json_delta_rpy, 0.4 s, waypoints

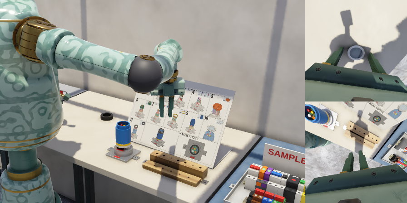R 417 -299 236, 0 0 -100, 90 -43 -1, 17. L 204 293 18, 0 1 -100, -88 -47 -1, 76. Base. Camera -263 -1272 748, 50 78 -37, 84 -53 2

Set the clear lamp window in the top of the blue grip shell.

{"right": {"position": {"x": -0.3, "y": -0.1, "z": 0.2}, "rotation": {"roll": 0.0, "pitch": -0.4, "yaw": -0.1}}, "left": {"position": {"x": -0.4, "y": 0.0, "z": 0.0}, "grip": 0.39}, "base": {"forward": 0.3, "left": 1.1, "turn_left": -0.1}}
